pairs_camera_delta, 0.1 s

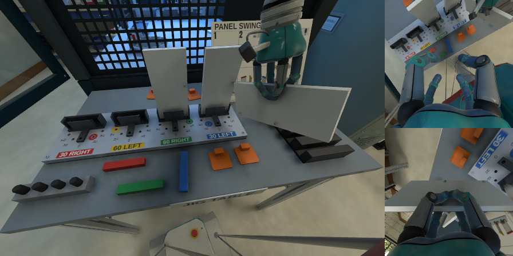R 186 -77 293, 25 82 52, 20 -57 80, 1, tips 0 -6 123, 6 0 123, 0 8 122, -8 0 123. L -34 -148 32, 8 47 88, 91 -40 13, 50, tips 0 32 123, 31 0 124, 0 -31 124, -31 0 124. Base. Head -21 49. Camera 356, 0 -66 -75

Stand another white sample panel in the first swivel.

R: position x=-48 y=-1 z=-20 rotation rx=-5.6 ry=+10.6 rz=+12.2 grip=-1 thumb thumb_x=+0 thumb_y=+31 thumb_z=-27 index index_x=-38 index_y=-1 index_z=-41 middle middle_x=+0 middle_y=-37 middle_z=-37 ring ring_x=+38 ring_y=-1 ring_z=-38 | L: position x=+5 y=+0 z=+4 rotation rx=+1.2 ry=+0.2 rz=-0.2 thumb thumb_x=+0 thumb_y=+0 thumb_z=+0 index index_x=+0 index_y=+0 index_z=+0 middle middle_x=+0 middle_y=+0 middle_z=+0 ring ring_x=+0 ring_y=+0 ring_z=+0 | base forward=+0 left=+0 turn_left=+0.0
